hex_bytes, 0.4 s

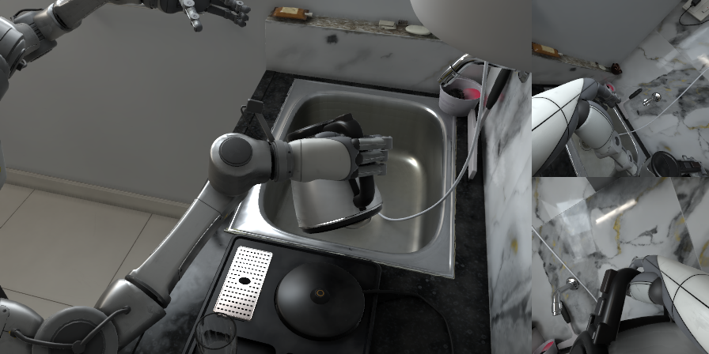R 160 538 669, 65 37 66, 76 -32 -57, 0, tips 24 78 123, 25 86 108, 5 61 86, -13 64 91. L -97 467 996, 64 23 -73, -72 -13 -68, 104, tips 9 10 133, 25 -112 135, 6 -113 135, -11 -113 131. Camera 809, -1 68 74, 100 1 0

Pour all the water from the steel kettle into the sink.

84B7AF8798137B575DFFF8008008008008008008007F97F47FF7FD7E6800801800800800800000800800800800800800800800800800800800
